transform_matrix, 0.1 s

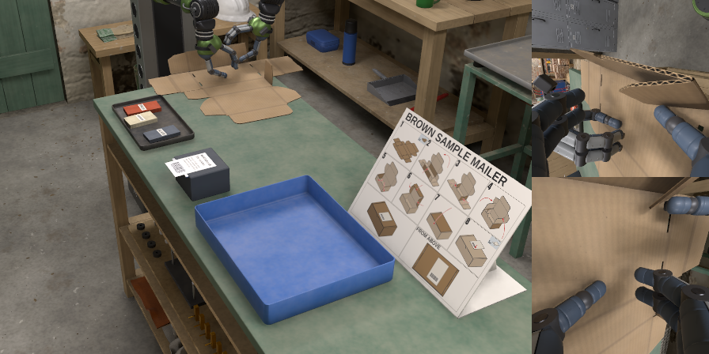R 567 5 882, 9 57 -82, -4 82 57, 30, tips 0 -24 145, 12 23 147, -12 23 147. L 491 67 916, -5 -82 -58, 3 58 -82, 73, tips 0 45 145, 12 -45 146, -12 -45 146. Base. Camera 2642 -863 1878, -76 37 -54, 44 90 0
right matrix: -0.995 -0.043 0.094 0.567 0.019 0.821 0.571 0.005 -0.102 0.570 -0.816 0.882; gripper: 0.030; thumb: 0.000 -0.024 0.145; index: 0.012 0.023 0.147; middle: -0.012 0.023 0.147
left matrix: -0.998 0.035 -0.050 0.491 0.061 0.575 -0.816 0.067 0.000 -0.817 -0.576 0.916; gripper: 0.073; thumb: 0.000 0.045 0.145; index: 0.012 -0.045 0.146; middle: -0.012 -0.045 0.146
base: 0.000 0.000 0.000

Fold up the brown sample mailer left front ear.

right matrix: -0.996 -0.034 0.081 0.561 0.019 0.820 0.573 0.005 -0.086 0.572 -0.816 0.869; gripper: 0.057; thumb: 0.000 -0.051 0.148
left matrix: -0.998 0.032 -0.052 0.505 0.061 0.575 -0.816 0.095 0.003 -0.817 -0.576 0.919; gripper: 0.074; thumb: 0.000 0.047 0.145
